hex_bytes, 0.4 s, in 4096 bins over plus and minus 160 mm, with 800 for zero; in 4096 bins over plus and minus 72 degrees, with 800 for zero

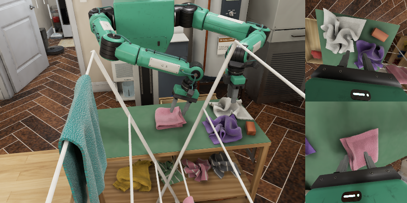R 94 640 945, -34 94 -4, -94 -34 -7, 49. L 331 570 937, 0 100 0, 8 0 -100, 41. Base. Camera 1531, -2 53 85, 100 4 0

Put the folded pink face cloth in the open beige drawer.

7F88237A186F7FE8017F5800800800800800800A0E800800800
